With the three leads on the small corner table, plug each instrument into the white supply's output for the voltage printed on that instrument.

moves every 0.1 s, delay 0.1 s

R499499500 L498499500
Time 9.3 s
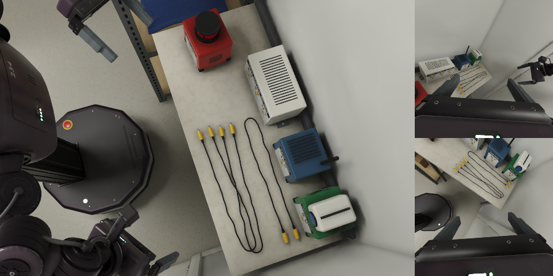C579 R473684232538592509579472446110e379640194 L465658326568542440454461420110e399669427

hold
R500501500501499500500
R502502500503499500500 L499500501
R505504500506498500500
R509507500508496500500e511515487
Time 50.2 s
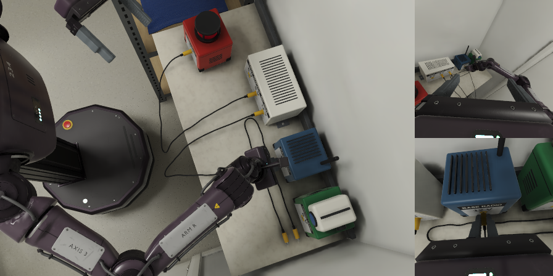C579 R553761278557580519531500405012e460697212 L464658326568542440454461420110e399668427

hold
hold
R501498501500500498500
R497499499500500499500
R496499499
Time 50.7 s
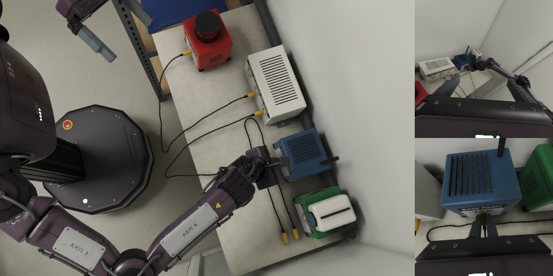C579 R553761278557580518531500405012e460697212 L465658326568542440454461420110e399669427

hold
hold
R496499500500500500510
R496499500500500500508
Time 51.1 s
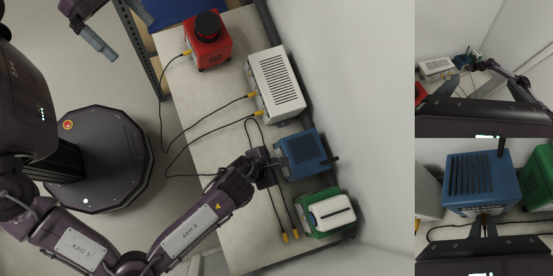C579 R553761278558580519531500405012e460697211 L465658326568542440454461420110e399668427

hold
hold
hold
hold
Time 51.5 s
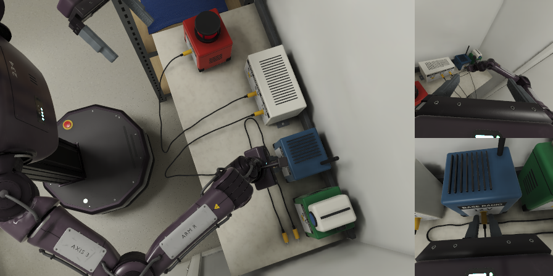C579 R552761278558580519531500405022e459697211 L465658326568542440454461420110e399668427

R496494499500500500511
R490485497500502500500
R486479492500507500500
R487481487499513500500
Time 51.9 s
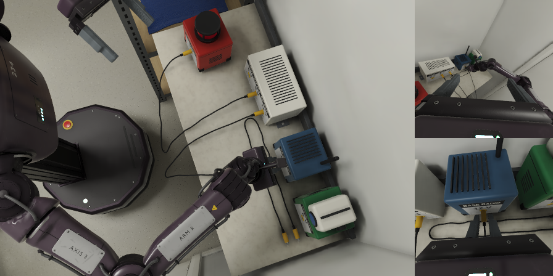C579 R550758277558580518530500404020e458696209 L465658326568542440454461420110e399668427

R493487481499517499500
R498494475500518499500
R502498471500519499500
R503499468500519499500
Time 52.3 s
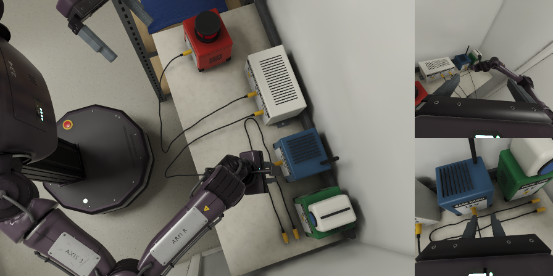C579 R547752269561579504507499400031e457694207 L465658326568542440454461420110e399668427

R503500468499518499500
R503501468499519499500
R504501469500519499500
R504502468500518499500
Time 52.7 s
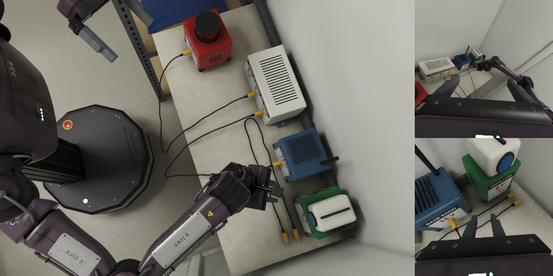C579 R549753255561578485478499403031e457695207 L465658326568542440454461420110e399668427

R503502468499518499500
R502502469499519499500
R502503471500519499500
R502505472500518499500e508499512
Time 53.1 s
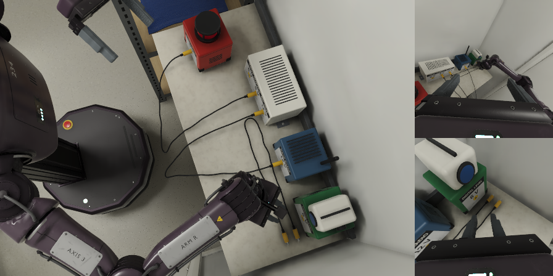C579 R551754240555577468451500413031e459695209 L465658326568542440454461420110e399668427

R501508479499515499500
R500510489499511499500
R498510496500507500500
hold
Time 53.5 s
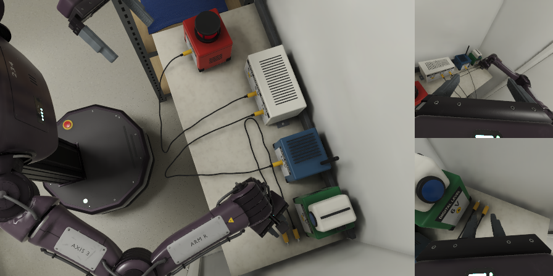C579 R552758231547577456432500426031e461696213 L465658326568542440454461420110e399668427

hold
hold
hold
R505503494
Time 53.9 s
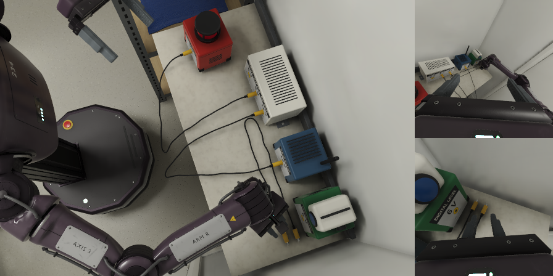C579 R551759231546577455430500428031e462697214 L465658326568542440454461420110e399668427

R511507488
R513509486
R511510487
R507511491
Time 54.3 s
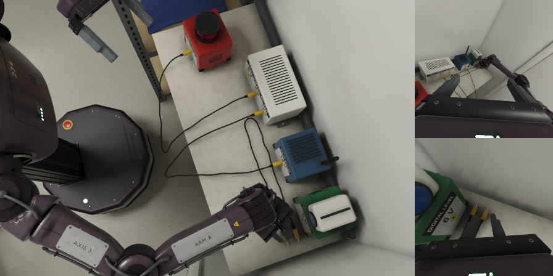C579 R556762226546577455430500428031e462697215 L465658326568542440454461420110e399668427

R503511496
R500511499500500499500
R499510500
R498506501
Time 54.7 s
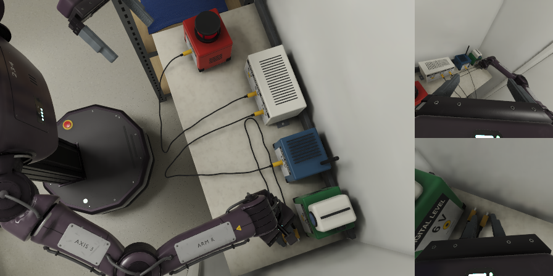C579 R558768224546577455430500428031e462699216 L465658326568542440454461420110e399668427

hold
hold
R499498500500500500470
hold
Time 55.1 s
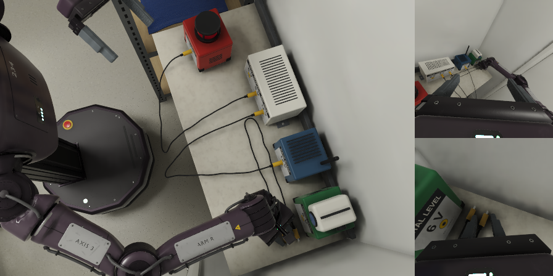C579 R558770224546576455430500428031e462699216 L465658326568542440454461420110e399668427

hold
hold
hold
hold
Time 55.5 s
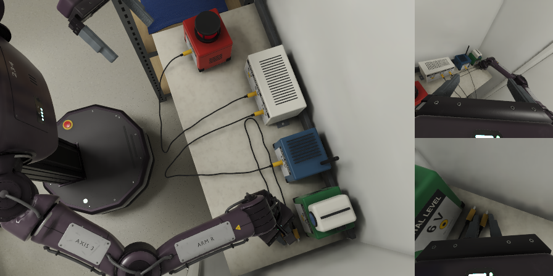C579 R558770224546576455430500428014e462699216 L465658326568542440454461420110e399668427

hold
hold
hold
hold
R498488500
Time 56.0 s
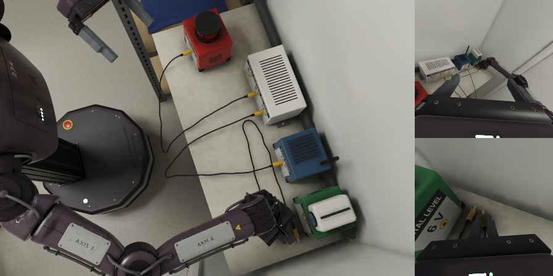C579 R558770224546576455430500428012e462699216 L465658326568542440454461420110e399668427

R498475502500498500500
R496466511501494500500
R493466522502490499500
R488475536502487499500
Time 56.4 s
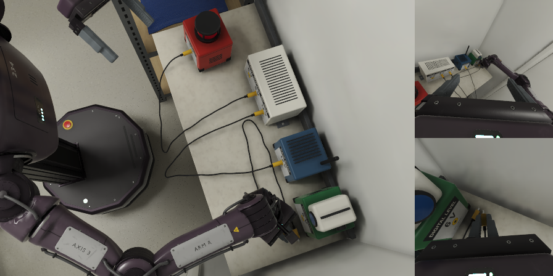C579 R557759227549577459435501424012e461696213 L465658326568542440454461420110e399668427

R484486546502487500500
R482493551502487500500
R482496553503487500500
R481496552503488500500
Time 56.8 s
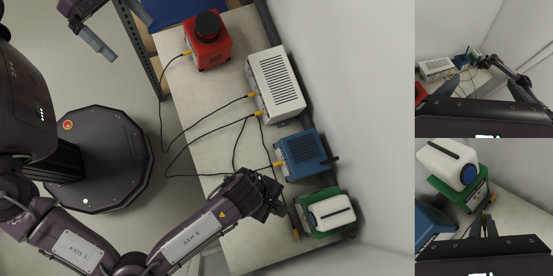C579 R551753247557578473452504412012e460695211 L465658326568542440454461420110e399668427

R481496551502488499500
R481497552502488499500e507501512
R481498552503488500500
R481498552503488500500
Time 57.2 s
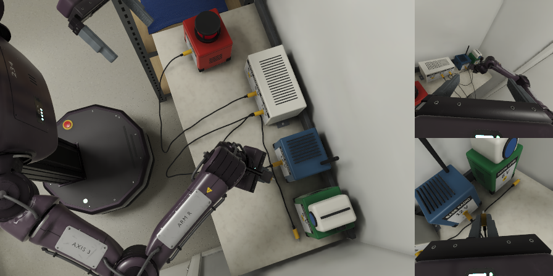C579 R543752270562578487469508405012e462696214 L465658326568542440454461420110e399668427

R481499551502489500500
R481499552502489499500
R481500552503488499500
R480500551503488500500
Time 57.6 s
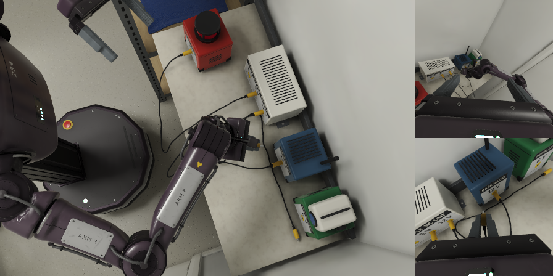C579 R535752294563577501487512402012e465698222 L465658326568542440454461420110e399668427

R480499551502488500500
R481500552502488499500
R482501552503488499500
R482502552503488500500
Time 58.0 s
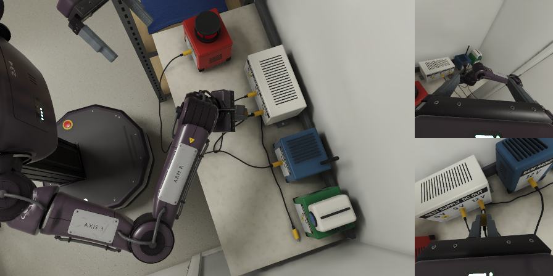C579 R527753317562577515505515401012e468700231 L465658326568542440454461420110e399668427

R483503551503487500500e505501525
R487507548503487499500
R492510543503488499500
R501514527502491499500
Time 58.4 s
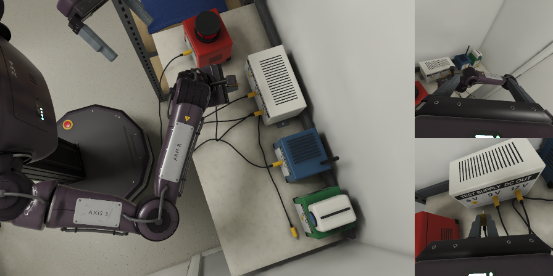C579 R520756339558576529524518405012e470702242 L465658326568542440454461420110e399668427

R508516510502494499500
R506510501
hold
hold
